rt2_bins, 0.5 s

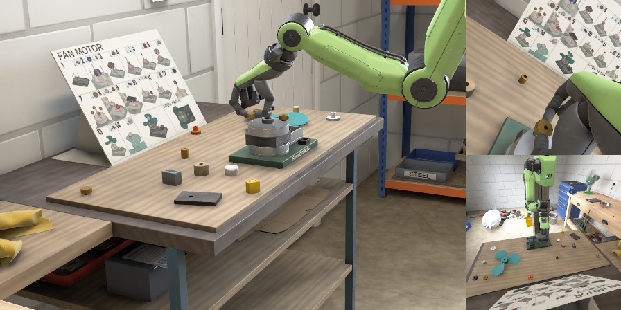R 559 -256 109, 0 0 -100, 94 -33 0, 8, tips 18 30 107, 19 62 108, 6 44 63, -10 43 56. Base. Camera 186 1241 491, 26 -92 -29, -96 -26 -4

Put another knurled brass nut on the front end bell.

0 127 128 122 128 128 128 255 128 128 128 128 128 128 128 128 128 128 128 128 128 128 128
